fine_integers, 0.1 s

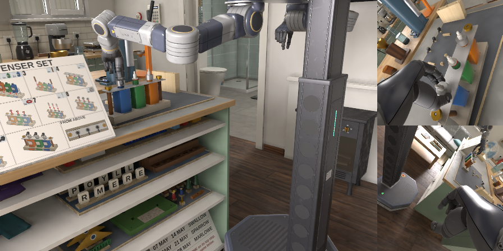R 270 -437 1094, 0 0 -100, -4 100 0, 18, tips 15 24 124, 15 70 126, 7 43 74, -10 40 66, -21 39 59. L 447 482 1036, 0 0 -100, -79 61 0, 24, tips 23 -27 124, 24 -68 126, 5 -65 125, -10 -41 57, -22 -41 51. Base. Camera -574 1143 1247, 67 -67 -32, -71 -70 -3
26967,-43737,109431,620,-31395,-11,1808,1499,2386,12399,1492,7046,12564,655,4341,7448,-973,3994,6597,-2110,3940,5936,44726,48213,103576,13812,-28200,-2,2446,2329,-2687,12431,2364,-6779,12569,535,-6487,12473,-970,-4126,5653,-2179,-4130,5130,0,0,0

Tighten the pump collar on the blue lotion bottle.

26959,-43759,109424,620,-31396,-27,1800,1499,2395,12399,1487,7089,12603,651,4338,7455,-976,3985,6592,-2086,3937,5937,44707,48146,103602,13678,-28247,-9,2706,2329,-2487,12431,2364,-6979,12569,535,-6687,12473,-986,-4078,5671,-2177,-4020,5235,-7,2,-1
